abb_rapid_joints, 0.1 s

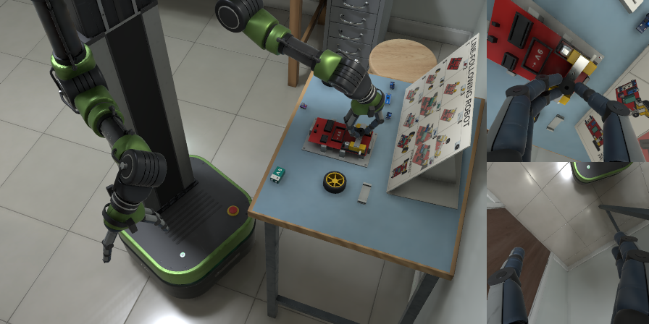R joints 12 -7 109 -41 -98 -99, 395 -359 981, 0 0 -100, 17 99 0, 126, tips 0 -75 146, 12 74 147, -12 74 147. L joints 9 6 78 -31 -56 -127, 530 340 877, -1 -1 -100, 63 78 -2, 16, tips 0 17 146, 12 -16 146, -12 -15 146. Torso joints 806. Base. Camera 1031 -566 2059, -45 40 -80, 71 71 -5
T_ROB_R: MoveAbsJ [11.8,-7.4,109.3,-40.6,-97.7,-99.2], vmax, fine, tool0;
T_ROB_R: g_MoveTo 126.1;
T_ROB_R: Set_thumb [0.0,-74.9,145.6];
T_ROB_R: Set_index [11.5,73.7,146.7];
T_ROB_R: Set_middle [-11.5,73.7,146.7];
T_ROB_L: MoveAbsJ [9.3,5.9,77.6,-30.6,-56.3,-127.0], vmax, fine, tool0;
T_ROB_L: g_MoveTo 15.8;
T_ROB_L: Set_thumb [0.0,17.3,145.5];
T_ROB_L: Set_index [11.5,-16.4,146.3];
T_ROB_L: Set_middle [-11.5,-15.0,146.3];
Set_torso [805.5];
Set_base [0.0,0.0,0.0];

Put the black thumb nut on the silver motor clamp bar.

T_ROB_R: Set_thumb [0.0,-74.8,145.6];
T_ROB_R: Set_index [11.5,73.6,146.8];
T_ROB_R: Set_middle [-11.5,73.6,146.8];
T_ROB_L: MoveAbsJ [13.2,3.2,80.5,-12.2,-45.0,-160.4], vmax, fine, tool0;
T_ROB_L: g_MoveTo 0.9;
T_ROB_L: Set_thumb [0.0,8.6,142.5];
T_ROB_L: Set_index [11.5,-8.4,143.8];
T_ROB_L: Set_middle [-11.5,-7.5,143.5];
